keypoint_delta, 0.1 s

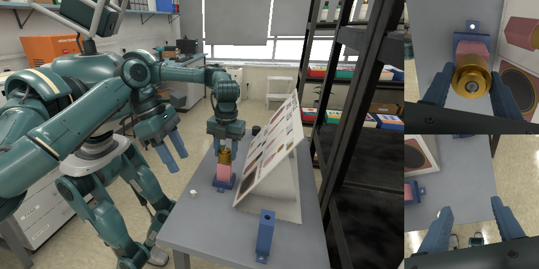R -63 284 421, 39 91 -12, -28 -1 -96, 51. L 66 383 597, 1 100 0, 88 0 -47, 46. Base. Camera 499, -1 46 89, 100 3 0

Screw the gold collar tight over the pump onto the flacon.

R500500500 L501500500477500486524500514 B500500500
